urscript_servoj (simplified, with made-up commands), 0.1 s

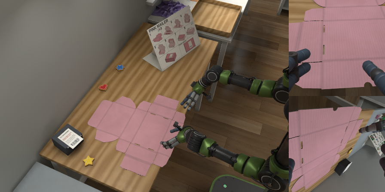R joints 8 -7 92 14 -57 -103, 515 -141 925, 34 74 -58, -35 67 65, 126, tips 0 -75 146, 12 74 147, -12 74 147. L joints -15 -9 87 49 -41 54, 526 73 893, 71 -2 -71, -9 -99 -6, 79, tips 0 49 146, 12 -48 147, -12 -48 147. Torso joints 804. Base. Camera 291 892 2156, 27 -61 -75, -91 -41 0
right: servoj([0.1313, -0.1155, 1.5971, 0.2410, -0.9966, -1.7968])
right: rq_move(0)
right: set_thumb([0.000, -0.075, 0.146])
right: set_index([0.012, 0.074, 0.147])
right: set_middle([-0.012, 0.074, 0.147])
left: servoj([-0.2658, -0.1655, 1.5143, 0.8621, -0.7210, 0.9383])
left: rq_move(94)
left: set_thumb([0.000, 0.049, 0.146])
left: set_index([0.012, -0.048, 0.147])
left: set_middle([-0.012, -0.048, 0.147])
set_torso([0.804])
set_base([0.000, 0.000, 0.0000])

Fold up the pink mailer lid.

right: servoj([0.1324, -0.1180, 1.6003, 0.2420, -0.9971, -1.7977])
left: servoj([-0.2680, -0.1683, 1.5177, 0.8603, -0.7193, 0.9407])
left: rq_move(93)
set_base([0.001, 0.001, -0.0007])
